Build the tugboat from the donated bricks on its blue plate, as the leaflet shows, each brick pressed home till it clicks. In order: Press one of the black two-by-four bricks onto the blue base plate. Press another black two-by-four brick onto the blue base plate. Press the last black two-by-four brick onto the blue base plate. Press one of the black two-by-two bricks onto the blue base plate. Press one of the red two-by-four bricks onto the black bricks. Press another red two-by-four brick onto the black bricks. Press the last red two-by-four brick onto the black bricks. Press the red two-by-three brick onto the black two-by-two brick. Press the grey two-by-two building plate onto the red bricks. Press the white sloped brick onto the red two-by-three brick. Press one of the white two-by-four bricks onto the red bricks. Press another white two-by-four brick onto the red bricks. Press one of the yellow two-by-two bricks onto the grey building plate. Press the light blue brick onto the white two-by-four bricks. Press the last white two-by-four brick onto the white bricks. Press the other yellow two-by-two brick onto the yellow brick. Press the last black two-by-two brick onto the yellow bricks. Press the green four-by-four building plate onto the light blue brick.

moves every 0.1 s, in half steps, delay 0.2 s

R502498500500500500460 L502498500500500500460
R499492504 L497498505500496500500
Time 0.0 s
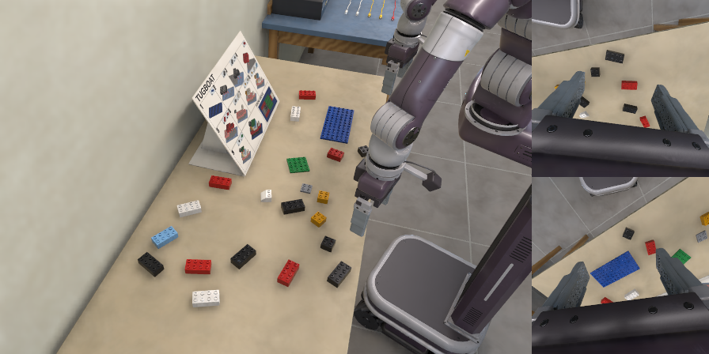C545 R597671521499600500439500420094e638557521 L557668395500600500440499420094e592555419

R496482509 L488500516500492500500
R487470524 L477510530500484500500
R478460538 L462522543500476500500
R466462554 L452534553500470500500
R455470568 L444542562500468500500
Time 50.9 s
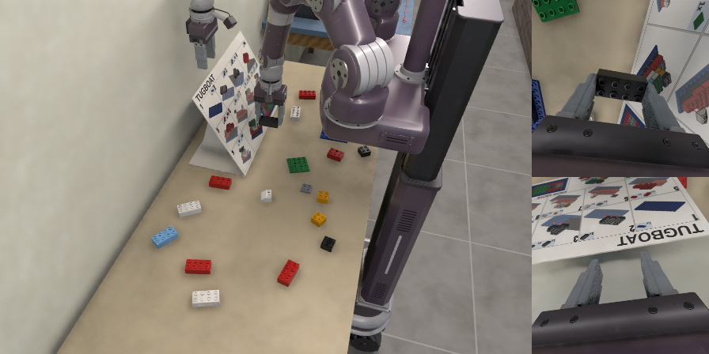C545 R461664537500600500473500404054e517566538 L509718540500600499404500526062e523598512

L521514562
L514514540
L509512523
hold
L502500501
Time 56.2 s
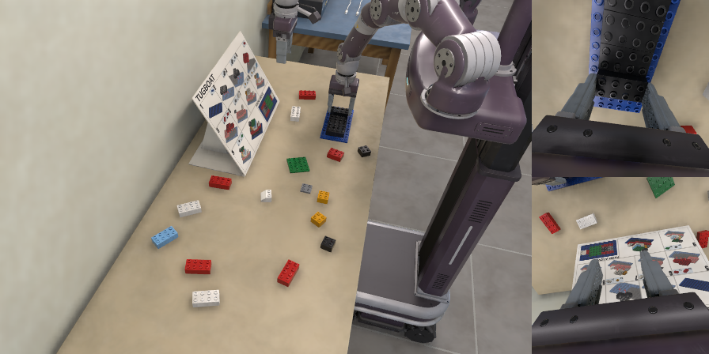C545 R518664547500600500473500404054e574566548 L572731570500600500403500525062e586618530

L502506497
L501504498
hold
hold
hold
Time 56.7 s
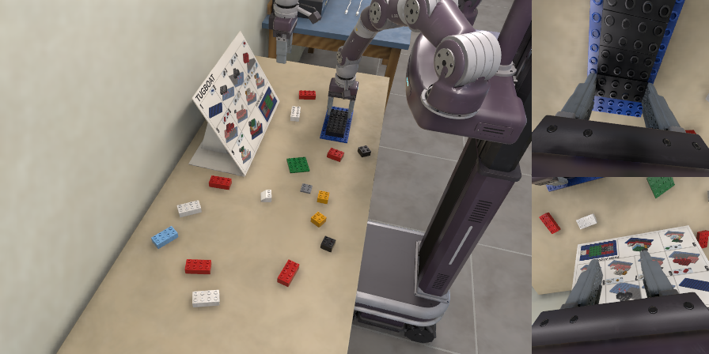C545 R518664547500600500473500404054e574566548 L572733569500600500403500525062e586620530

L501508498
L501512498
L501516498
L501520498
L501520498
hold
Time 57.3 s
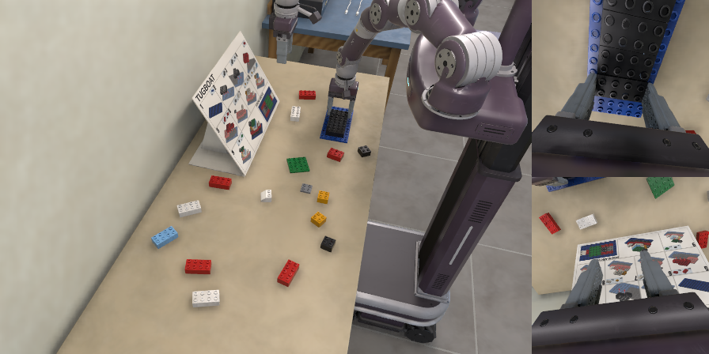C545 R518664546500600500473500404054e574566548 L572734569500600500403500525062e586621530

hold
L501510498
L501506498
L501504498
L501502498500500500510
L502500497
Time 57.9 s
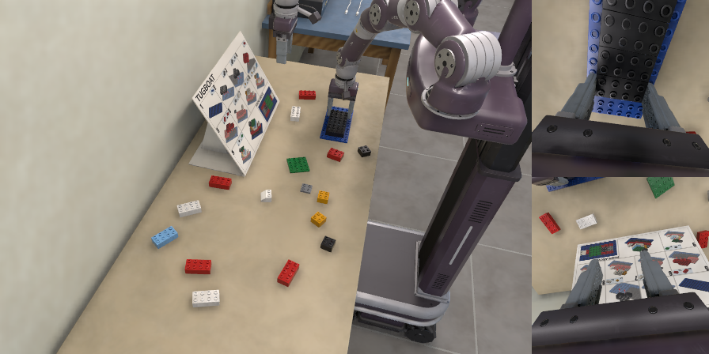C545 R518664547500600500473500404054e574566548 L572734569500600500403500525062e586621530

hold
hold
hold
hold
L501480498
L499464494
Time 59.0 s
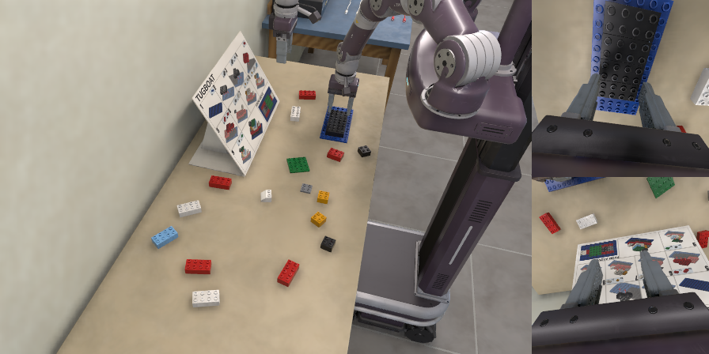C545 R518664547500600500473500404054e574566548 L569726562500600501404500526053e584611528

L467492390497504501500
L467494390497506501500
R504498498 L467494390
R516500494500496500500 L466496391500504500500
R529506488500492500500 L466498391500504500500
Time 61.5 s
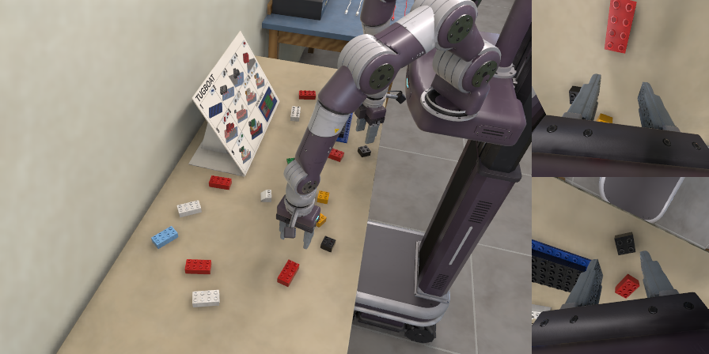C545 R586722523500600501531501405054e575595517 L523723417500600501411500546053e551603432

R504510501 L487512458497502501500
L493512478
L499506490
L501500496
hold
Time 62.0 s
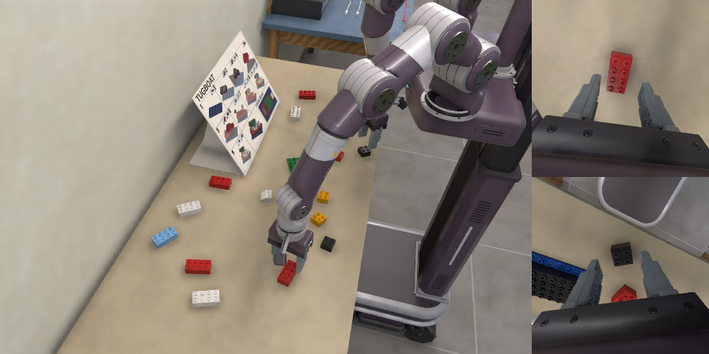C545 R588726522500600500533500406054e575601515 L519727404500600501412500548053e551610424

hold
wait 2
L502498504
R502500504 L502496504
L502496504
hold
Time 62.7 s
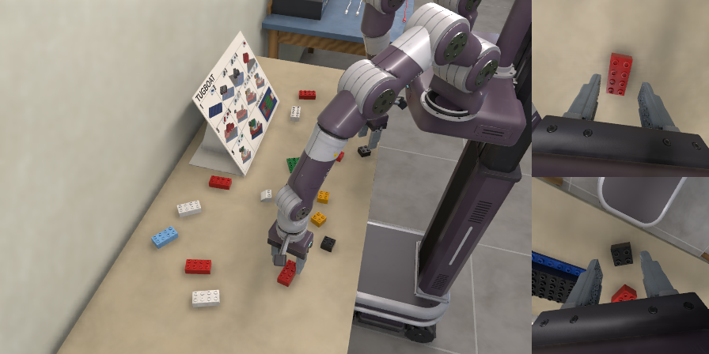C545 R588726522500600500533500406054e575601515 L519727404500600500412500548053e551610423

R502498501
hold
R503508499
R502526497
R501538496499500502500
R501538498
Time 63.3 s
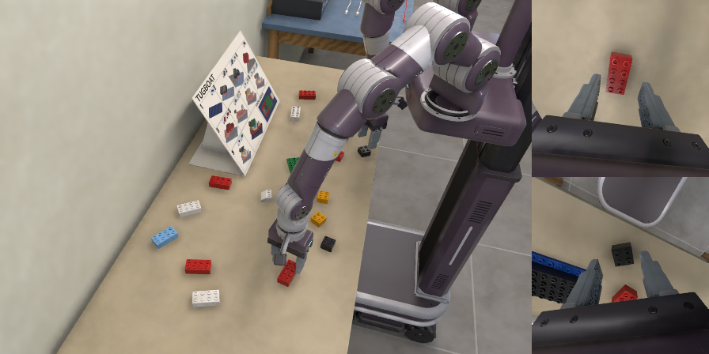C545 R588727523500600500533500406054e575602515 L519727404500600500412500548053e551610424

R502528501
R502516501
R502506501500500500465
R502502501
hold
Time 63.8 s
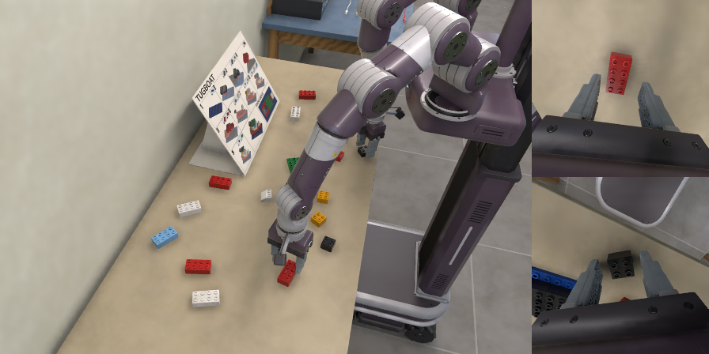C545 R587736522500600500533500406054e574611514 L519727404500600500412500548053e551610424

hold
R502500501
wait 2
R502484501
R501466503499498502500
R499452512500494500500
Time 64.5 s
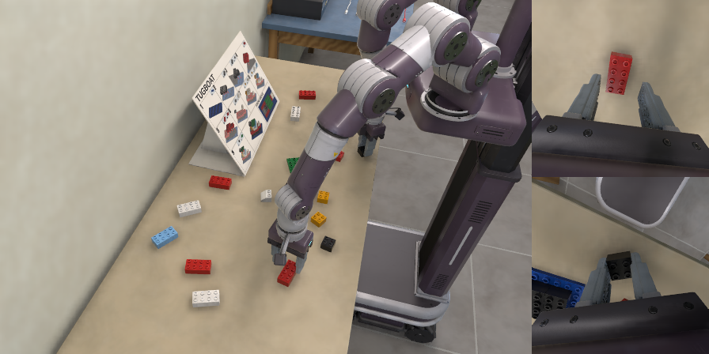C545 R588736522500600500533500406030e574611514 L519727404500600500412500548053e551610424

R498446525500488500500
R491458547500476500500
R486474565500468500500
R485486574500464500500
R486492575502464501500
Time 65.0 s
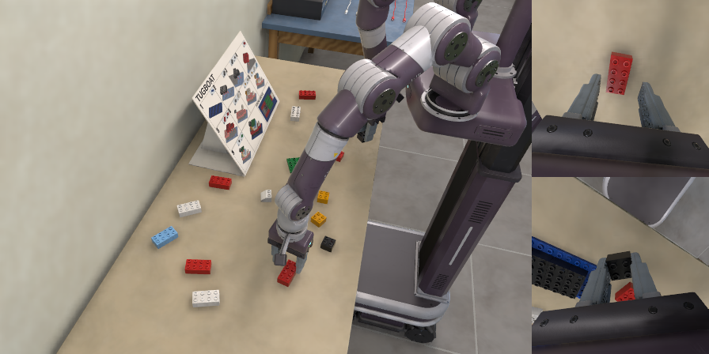C545 R585724531500600499548499412030e570599526 L519727404500600500412500548053e551610424

R484494575502462501500
R484496575503462499500
R484498575502462501500
R485498577502462501500
R485498577502462501500
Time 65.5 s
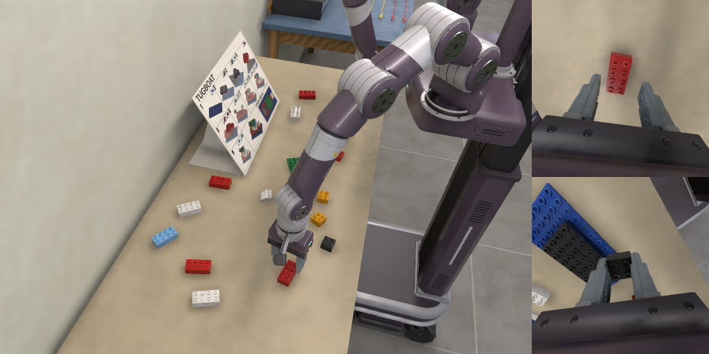C545 R581722549500600499573499432030e566597547 L519727404500600500412500548053e551610424

R484500575502464501500
R483502573502464501500
R486502568503466499500
R487506559503470499500
R491512547500476500500
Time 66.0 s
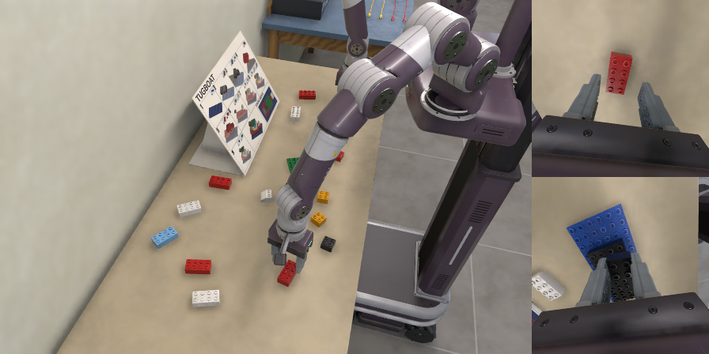C545 R576722569500600499592500460030e569596570 L519727404500600500412500548053e551610424

R495516530500486500500
R499516516502492501500
R500510507
hold
hold
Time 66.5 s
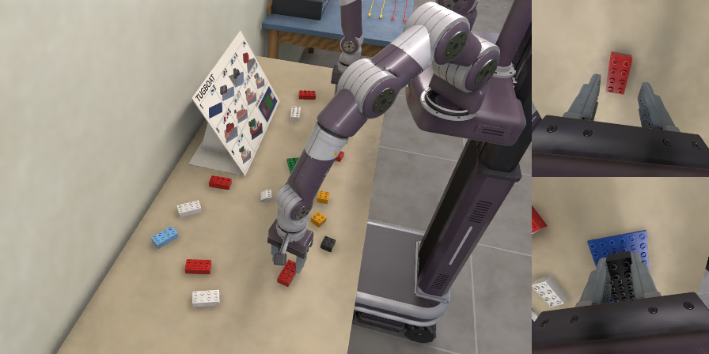C545 R574726578500600500597500475030e571599579 L519726404500600500412500548053e551610424

hold
R500502500
R500508500
R500510500
R502512501
R503516499
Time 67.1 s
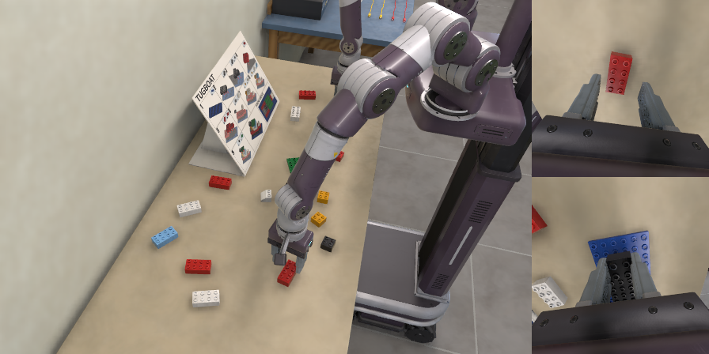C545 R574727578500600500597500475030e570600579 L519727404500600500412500548053e551610424

R501518498
R501516498
R501514498
R503510499
R503506499
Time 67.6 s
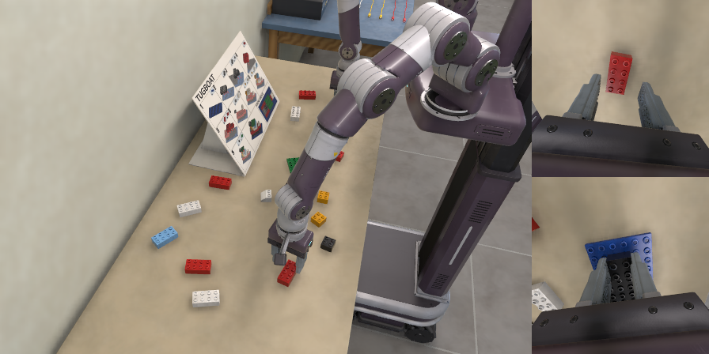C545 R573732577500600500597500475030e570605579 L519727404500600500412500548053e551610424

R502504501
hold
hold
R502506501
R502510501
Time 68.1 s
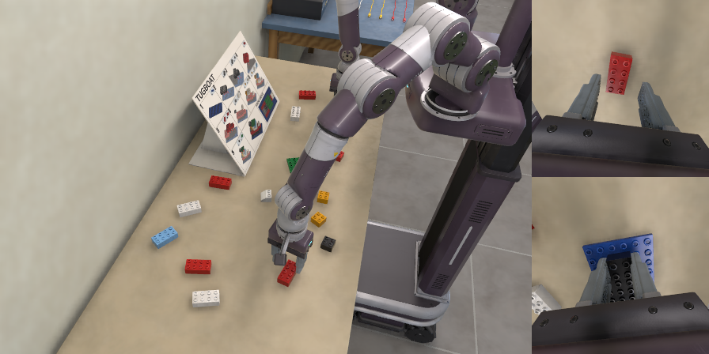C545 R574733577500600500597500475030e569607579 L519727404500600500412500548053e551610424

R502514501
R502516501
hold
hold
hold
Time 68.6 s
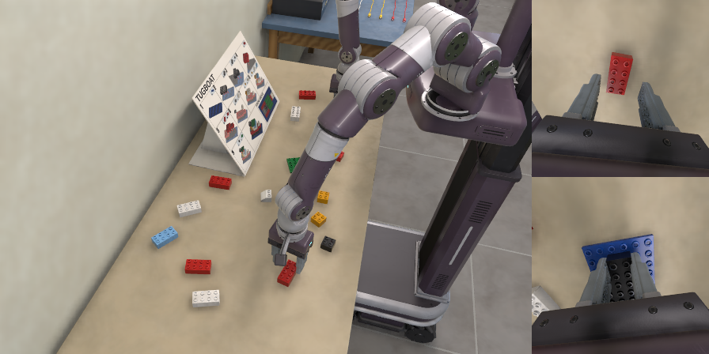C545 R574734577500600501597500475030e569608579 L519727404500600500412500548053e551610424

R502508501 L503514499
R502504501 L505530496498500499500
R502502501 L504534498
R502500501 L503530499
L504522501
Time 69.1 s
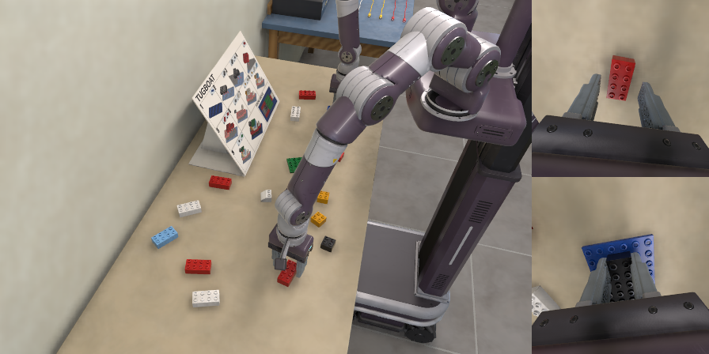C545 R574734577500600500597500475030e569608579 L520731404500600500412500548053e551614423

R502500501498502499510 L503510502500500500466
L502502501
L502500501
hold
hold
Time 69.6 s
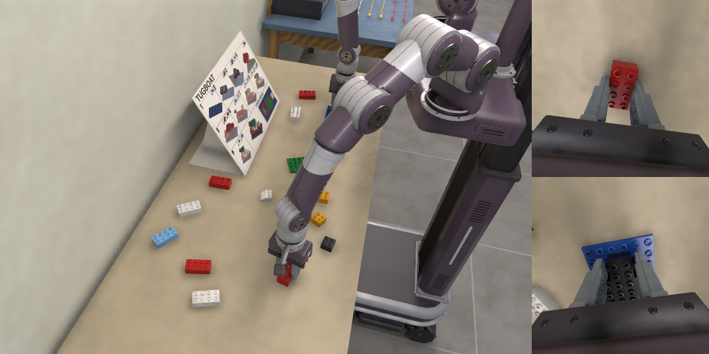C545 R573734577500600500597500474040e569608579 L520736404501600500412501548030e551619423

R503498499
hold
R502498501
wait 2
R502484501 L502482501
R501468503 L502466504
R498454511500496500500 L506454516
R492450523500492500500 L514454533500498500500
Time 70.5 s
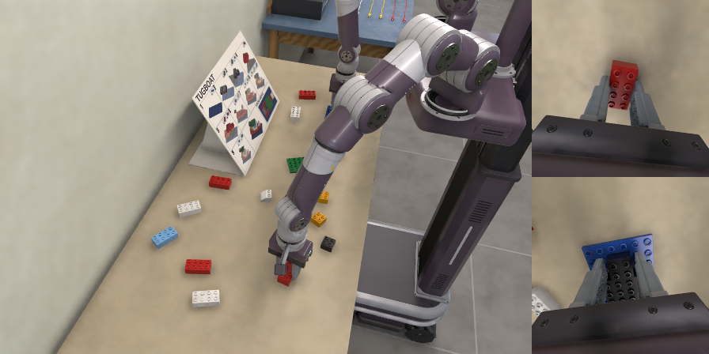C545 R573733577500600500597500474040e569606579 L520734404501600500412501548030e551618423

R475460548500488500500 L524462561500496500500
R462476568500482500540 L534474587500496500500
R457488579500480500540 L536482601501496498500
R458496578500480500531 L537488604503494499500
R465506563500482500500 L539492605
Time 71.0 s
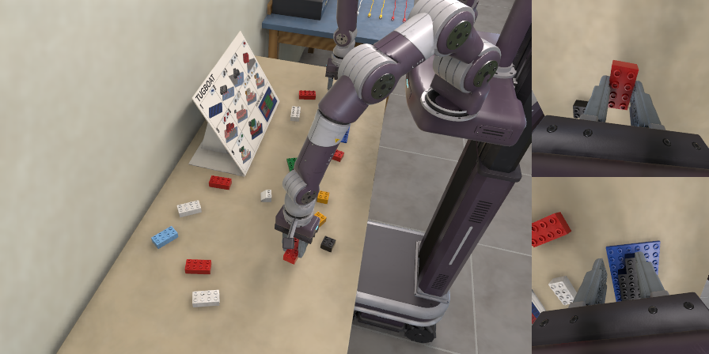C545 R568723587500600500599500484055e573596584 L524725416500600499411500546030e552604430

R475512546499488502500 L540494603501496498500
R485514526501494503500 L540496603501494498500
R495514511502496501500 L538496602
R501508503 L538496602502496501500
L540498603502494501500
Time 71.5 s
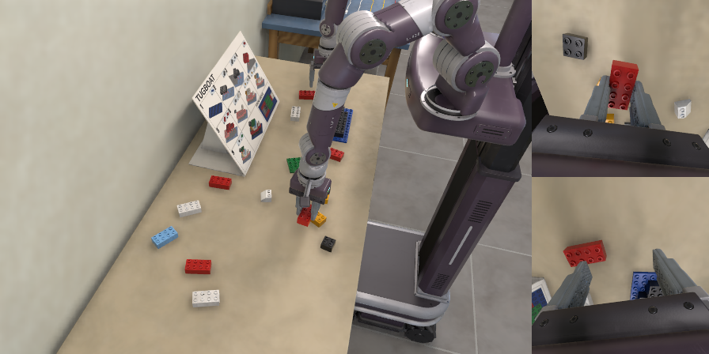C545 R560725601500600499600500497086e574600592 L534723444500600499409501542030e551598448

L538498602501494498500
L537498604501496498500
R500500500 L535498602500496500500
L535498602500494500500
L533498603500494500500
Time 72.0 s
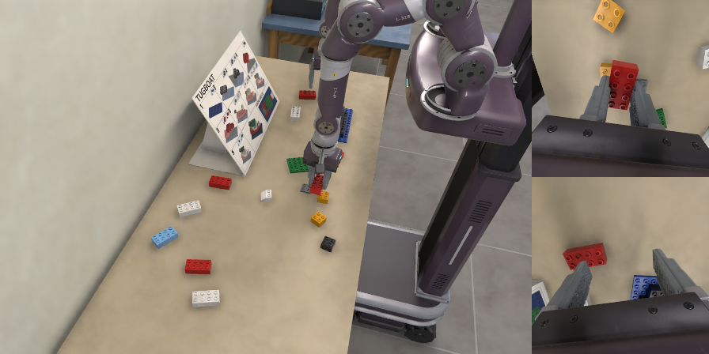C545 R560726602500600500600500498086e574601592 L544722472500600500407500538030e553596471

L531498605500496500500
L533498606501496498500
L533498606503494499500
L532498608503494499500
Re509504494 L532498608503496499500
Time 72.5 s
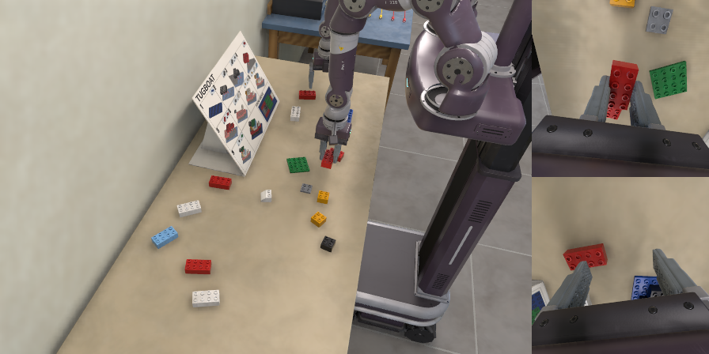C545 R560726602500600500600500498086e574601592 L554722500500600499406501533030e559595497

L532500607503496499500
L533500606503496499500
R502498497 L534502604501494498500
L531504602
L524508588500496500500
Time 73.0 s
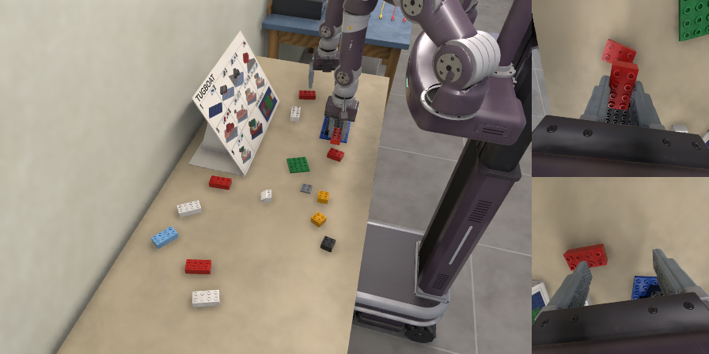C545 R560726602500600500600500498086e575601591 L564722528500600499404500529030e569596521

L520510568
L517514540
L507512522
L503508507502498501500
hold
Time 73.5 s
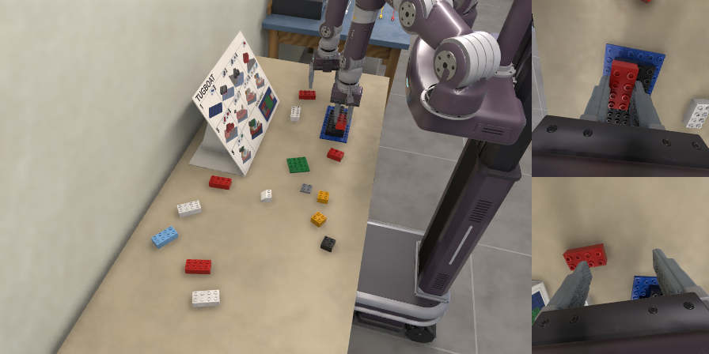C545 R560726602500600500600500498086e575601591 L570725548500600499403501526030e578600531

hold
L501498498
hold
hold
hold
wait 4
